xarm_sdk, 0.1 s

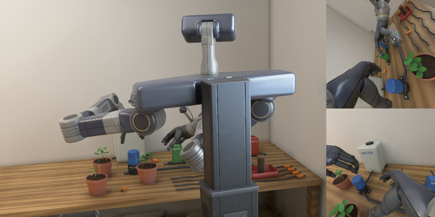R 538 35 140, 5 72 -69, 100 -7 0, 87, tips 15 -4 124, 24 98 125, 6 97 125, -10 40 66, -21 39 60. L 574 189 178, 30 5 -95, -29 96 -4, 85, tips 16 3 124, 21 -96 125, 4 -96 125, -13 -97 122, -27 -94 107. Base. Camera -1425 520 754, 95 -23 -21, -25 -97 -5
right.set_servo_cartesian([537.9, 35.0, 139.5, 179.8, -46.2, 86.1])
right.set_gripper_position(769)
right.move_thumb(15.1, -4.2, 124.4)
right.move_index(23.9, 97.9, 125.5)
right.move_middle(6.4, 97.5, 125.3)
right.move_ring(-10.0, 40.3, 65.9)
right.move_little(-21.1, 39.0, 59.6)
left.set_servo_cartesian([574.1, 188.8, 177.8, -177.6, 17.3, -162.6])
left.set_gripper_position(749)
left.move_thumb(15.7, 3.4, 124.2)
left.move_index(21.5, -95.9, 125.3)
left.move_middle(4.3, -96.4, 124.8)
left.move_ring(-12.7, -96.6, 121.7)
left.move_little(-26.9, -93.9, 107.4)
base.move(0.0, 0.0, 0.0)

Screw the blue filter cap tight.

right.set_servo_cartesian([538.3, 35.0, 139.5, 179.8, -46.2, 86.1])
right.move_thumb(15.2, -4.4, 124.4)
right.move_index(23.8, 98.0, 125.4)
right.move_middle(6.3, 97.7, 125.3)
right.move_ring(-10.0, 40.4, 65.7)
right.move_little(-21.6, 39.0, 59.8)
left.set_servo_cartesian([551.3, 196.1, 187.9, -173.8, 25.5, -161.7])
left.set_gripper_position(751)
left.move_thumb(15.8, 3.0, 124.6)
left.move_index(21.6, -96.7, 125.0)
left.move_middle(4.4, -97.2, 124.7)
left.move_ring(-12.6, -97.1, 121.7)
left.move_little(-27.6, -97.3, 105.6)
base.move(-0.1, -0.1, 0.0)
